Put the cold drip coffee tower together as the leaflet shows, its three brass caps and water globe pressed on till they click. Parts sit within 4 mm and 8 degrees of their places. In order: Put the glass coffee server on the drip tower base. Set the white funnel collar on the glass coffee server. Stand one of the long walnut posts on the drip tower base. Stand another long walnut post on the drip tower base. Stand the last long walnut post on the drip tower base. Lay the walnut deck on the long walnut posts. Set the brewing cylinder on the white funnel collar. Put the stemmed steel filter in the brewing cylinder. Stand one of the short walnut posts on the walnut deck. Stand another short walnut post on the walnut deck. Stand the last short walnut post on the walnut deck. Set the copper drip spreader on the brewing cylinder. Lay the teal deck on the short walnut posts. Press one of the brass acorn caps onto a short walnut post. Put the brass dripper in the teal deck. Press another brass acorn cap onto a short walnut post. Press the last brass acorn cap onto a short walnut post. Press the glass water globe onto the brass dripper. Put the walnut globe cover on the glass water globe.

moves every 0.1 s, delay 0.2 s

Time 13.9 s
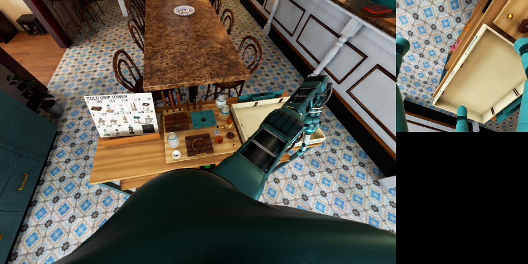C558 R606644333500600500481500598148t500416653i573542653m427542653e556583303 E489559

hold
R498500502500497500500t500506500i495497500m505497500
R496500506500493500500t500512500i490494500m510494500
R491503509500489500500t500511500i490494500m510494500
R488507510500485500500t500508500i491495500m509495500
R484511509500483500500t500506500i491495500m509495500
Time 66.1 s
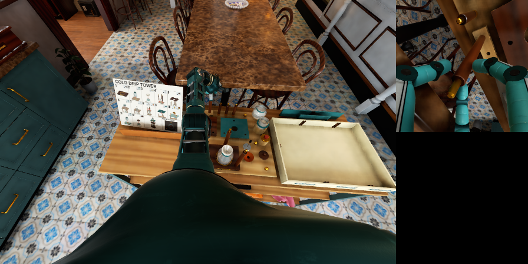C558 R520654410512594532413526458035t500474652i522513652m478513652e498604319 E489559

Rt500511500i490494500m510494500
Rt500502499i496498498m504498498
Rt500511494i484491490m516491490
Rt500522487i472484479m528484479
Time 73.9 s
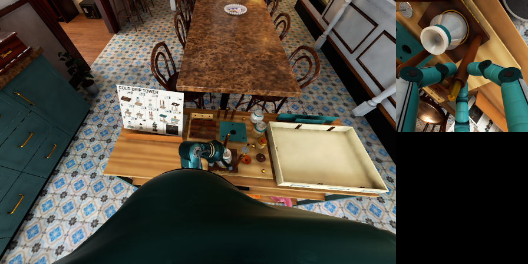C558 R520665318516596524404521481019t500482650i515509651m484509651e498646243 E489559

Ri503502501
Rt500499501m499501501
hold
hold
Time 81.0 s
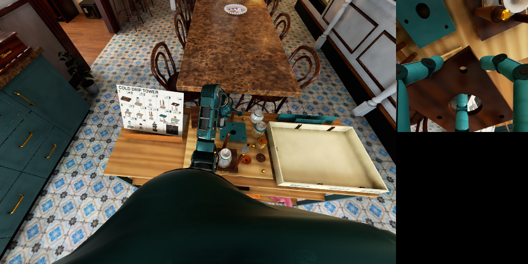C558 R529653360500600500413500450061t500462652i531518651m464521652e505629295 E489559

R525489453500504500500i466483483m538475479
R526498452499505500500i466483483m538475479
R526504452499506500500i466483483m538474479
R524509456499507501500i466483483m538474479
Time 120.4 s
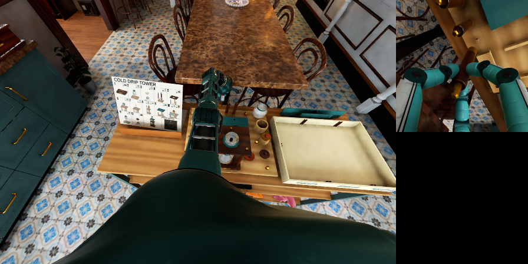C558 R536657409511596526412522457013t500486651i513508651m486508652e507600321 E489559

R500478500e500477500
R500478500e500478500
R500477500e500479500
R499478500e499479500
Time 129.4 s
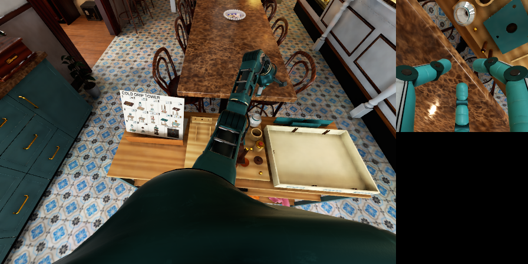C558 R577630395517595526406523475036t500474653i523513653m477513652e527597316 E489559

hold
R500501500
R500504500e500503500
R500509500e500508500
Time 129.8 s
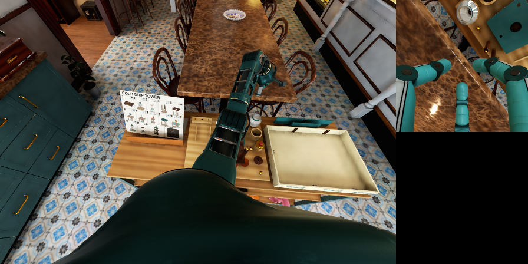C558 R578630396517595527406524475036t500474653i523513653m477513652e527597317 E489559

R500514500e500515500
R500520500e500520500
R500525500e500522500
R500525500e500522499
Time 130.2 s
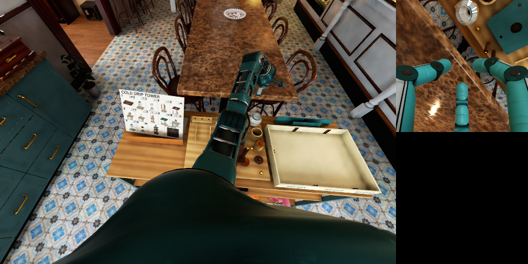C558 R578631396517595527406524475036t500474653i523513653m477513652e527597316 E489559

R500522500e500521500
R500520500e500521500
R500521500e500521500
R499520500e500521500
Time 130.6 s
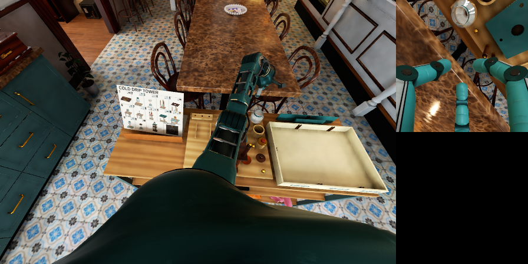C558 R578632396517595527406524475036t500474653i523513653m477513652e527598316 E489559

R499521500e500521500
R500520500e500520500
R500521500e501520500
R500519500e501520500
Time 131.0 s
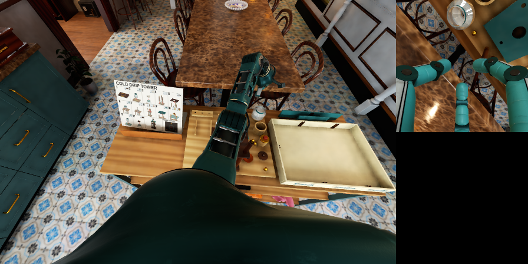C558 R577632396517595528406525475036t500474653i523513653m477513652e527598316 E489559

R500519500e500520500
R500519500e500520500
R500520500e500520500
R500520500e500520500
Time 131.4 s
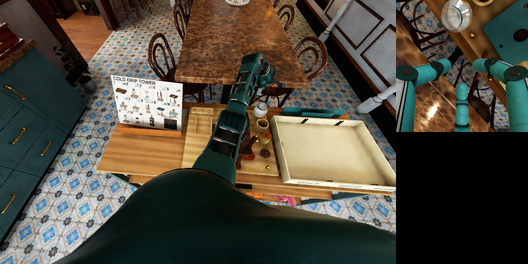C558 R578632396517595528406524475036t500474653i523513653m477513652e527598316 E489559

R500520500e500520500
R500520500e500520500
R500517500e501519501
R500511500e501516501
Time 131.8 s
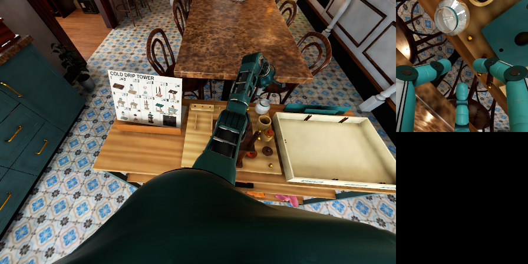C558 R578632396518595528406525475036t500474653i523513653m477513652e527598316 E489559

R500505500
hold
hold
hold
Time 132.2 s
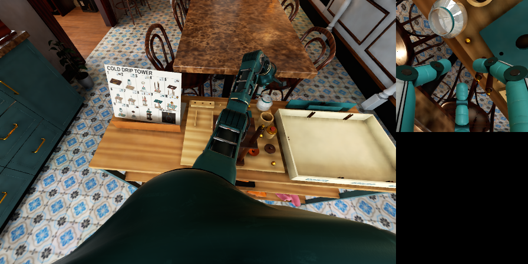C558 R578630396517595527406524475036t500474653i523513653m477513652e527597316 E489559

hold
R492500503500498500500
R483501507500497500500
R473506511500495500500
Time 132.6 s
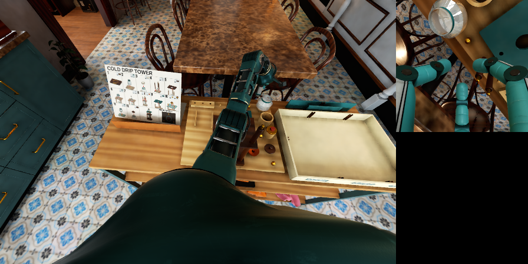C558 R578630396517595528406525475036t500474653i523513653m477513652e527597316 E489559

R466512514500494500500
R461515516500493499500
R460515517501493499500
R462514516501493500500
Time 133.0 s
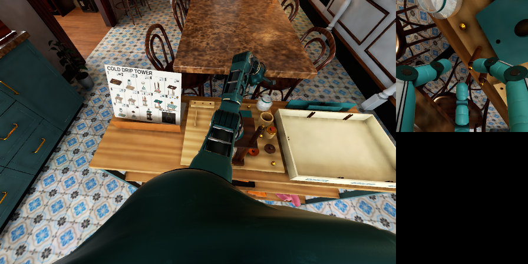C558 R566633401515594529408525468036t500474653i523513653m477513652e522599317 E489559

R468513513501494500500
R477513509500495500500
R485513506500497500500
R493507503
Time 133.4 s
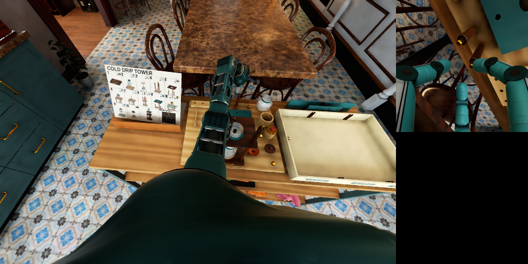C558 R551639407514594531412526460036t500474653i523513653m477513652e515601318 E489559

R498503501
hold
hold
R500508500
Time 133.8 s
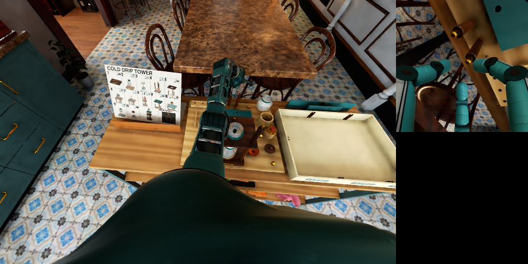C558 R548642408513594531413526459036t500474653i523513653m477513652e513601318 E489559

R501517500
R501523500
R501522500
R500523500
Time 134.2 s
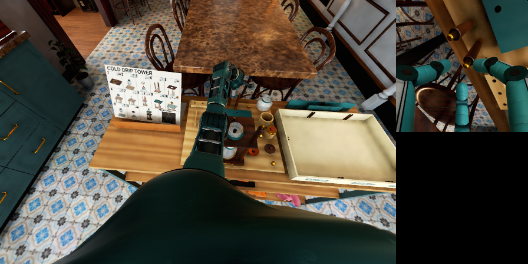C558 R548646408513594531413526459036t500474653i523513653m477513652e513602318 E489559

R499522500
R500519500
R500515500
R500509500
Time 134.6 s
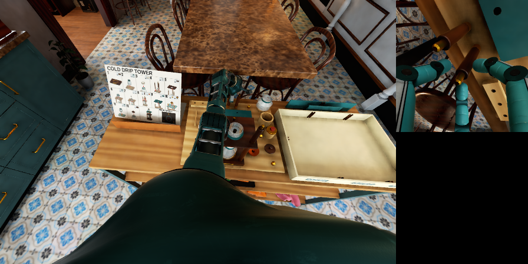C558 R548655408513594531413526459036t500474653i523513653m477513652e513602318 E489559

hold
hold
Rt500503500i497499500m502499500
Rt500509500i493496500m507496500
Rt500512500i489494500m510494500
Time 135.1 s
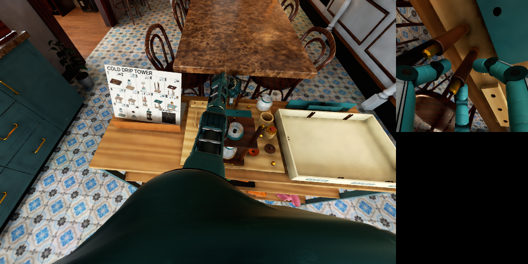C558 R548659408513594531413526459036t500474653i523513653m477513652e513602318 E489559

Rt500508500i490494500m510494500
Rt500508496i490494495m510494495
Rt500518489i478487484m522487485
Rt500527483i468482473m531482474
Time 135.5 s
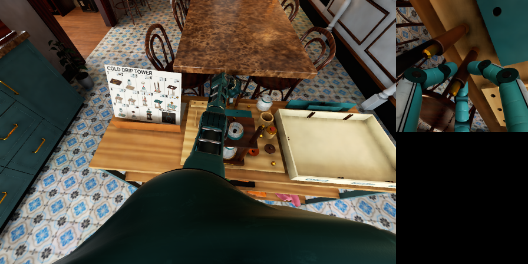C558 R548659408513594531413526459018t500484653i515509654m484509653e513602318 E489559

R500500501497500501500i468481474m532481474
R501499501495500502500t500527483i467481473m533481473
R501498501496500502500
hold
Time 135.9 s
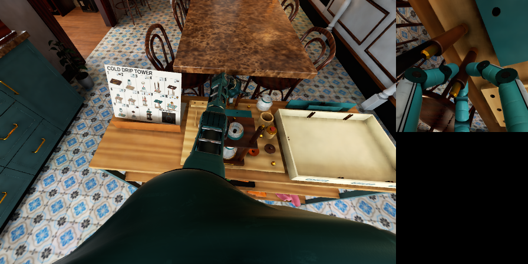C558 R548659408512595530413525458014t500486651i513508651m486508652e513600319 E489559

Rm533481473
hold
hold
R500496499e500500499
R500490499e500493499
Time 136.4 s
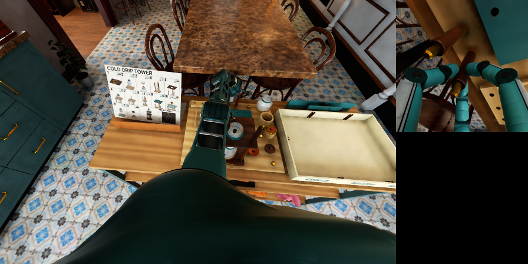C558 R549659408511596526412522457013t500486651i513508651m486508651e514594322 E489559

R500482500e500484500
R500476500e500482499
R499472500e499484498
R499475499e499483498
